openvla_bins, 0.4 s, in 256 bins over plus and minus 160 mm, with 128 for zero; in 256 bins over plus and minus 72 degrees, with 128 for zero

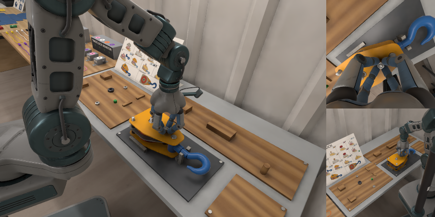R 9 66 659, -5 80 60, -59 47 -66, 16, tips 0 -18 157, 18 0 156, 0 18 157, -17 0 157. Base. Camera 540, 5 -80 -60

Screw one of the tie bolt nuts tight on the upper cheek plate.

128 127 127 129 118 121 40 128 122 129 136 128 130 128 136 131 120 128 130 128 128 128
